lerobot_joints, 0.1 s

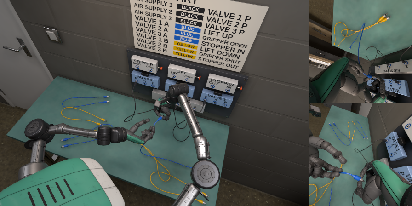R joints 120 28 -90 65 115 -89 -18, 576 -104 225, -28 -19 -94, 45 84 -31, 1, tips 18 34 106, 19 57 107, 6 45 63, -11 43 56, -22 42 51. L joints 95 39 -71 128 54 -56 -93, 507 -64 252, 89 -45 3, 25 53 81, 28, tips 15 -25 125, 24 -68 125, 6 -69 125, -10 -41 66, -22 -39 60. Torso joints 181. Base. Camera 39 -258 1104, 56 20 -80, 33 -94 -1
{"right_j1.pos": 119.5, "right_j2.pos": 28.4, "right_j3.pos": -90.2, "right_j4.pos": 65.3, "right_j5.pos": 115.0, "right_j6.pos": -88.6, "right_j7.pos": -17.9, "right_grip.pos": 1, "right_thumb_x.pos": 18.2, "right_thumb_y.pos": 34.4, "right_thumb_z.pos": 106.0, "right_index_x.pos": 19.5, "right_index_y.pos": 56.7, "right_index_z.pos": 106.9, "right_middle_x.pos": 6.5, "right_middle_y.pos": 44.5, "right_middle_z.pos": 62.9, "right_ring_x.pos": -10.5, "right_ring_y.pos": 42.8, "right_ring_z.pos": 56.2, "right_little_x.pos": -22.1, "right_little_y.pos": 41.7, "right_little_z.pos": 51.0, "left_j1.pos": 95.4, "left_j2.pos": 39.4, "left_j3.pos": -71.0, "left_j4.pos": 127.5, "left_j5.pos": 54.5, "left_j6.pos": -56.1, "left_j7.pos": -93.0, "left_grip.pos": 29, "left_thumb_x.pos": 15.0, "left_thumb_y.pos": -25.2, "left_thumb_z.pos": 124.6, "left_index_x.pos": 23.5, "left_index_y.pos": -68.2, "left_index_z.pos": 125.3, "left_middle_x.pos": 6.2, "left_middle_y.pos": -68.7, "left_middle_z.pos": 125.1, "left_ring_x.pos": -9.6, "left_ring_y.pos": -40.5, "left_ring_z.pos": 65.5, "left_little_x.pos": -21.5, "left_little_y.pos": -39.1, "left_little_z.pos": 59.5, "t1.pos": 180.5, "forward.pos": 0.0, "left.pos": 0.0, "turn_left.pos": 0.0}

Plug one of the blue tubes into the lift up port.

{"right_j1.pos": 119.6, "right_j2.pos": 28.5, "right_j3.pos": -90.2, "right_j4.pos": 65.6, "right_j5.pos": 114.7, "right_j6.pos": -88.3, "right_j7.pos": -17.8, "right_grip.pos": 0, "right_thumb_x.pos": 19.5, "right_thumb_y.pos": 42.7, "right_thumb_z.pos": 102.6, "right_index_x.pos": 20.5, "right_index_y.pos": 48.8, "right_index_z.pos": 102.3, "right_middle_x.pos": 6.5, "right_middle_y.pos": 44.6, "right_middle_z.pos": 62.9, "right_ring_x.pos": -10.8, "right_ring_y.pos": 43.1, "right_ring_z.pos": 56.1, "right_little_x.pos": -21.5, "right_little_y.pos": 41.3, "right_little_z.pos": 51.3, "left_j1.pos": 95.4, "left_j2.pos": 35.9, "left_j3.pos": -71.8, "left_j4.pos": 125.7, "left_j5.pos": 52.4, "left_j6.pos": -56.9, "left_j7.pos": -91.6, "left_grip.pos": 30, "left_thumb_x.pos": 15.0, "left_thumb_y.pos": -25.1, "left_thumb_z.pos": 125.1, "left_index_x.pos": 23.6, "left_index_y.pos": -68.1, "left_index_z.pos": 125.3, "left_middle_x.pos": 6.2, "left_middle_y.pos": -68.7, "left_middle_z.pos": 125.0, "left_ring_x.pos": -9.6, "left_ring_y.pos": -40.6, "left_ring_z.pos": 65.3, "left_little_x.pos": -21.2, "left_little_y.pos": -39.4, "left_little_z.pos": 59.4, "t1.pos": 180.7, "forward.pos": -0.2, "left.pos": -0.1, "turn_left.pos": 0.0}
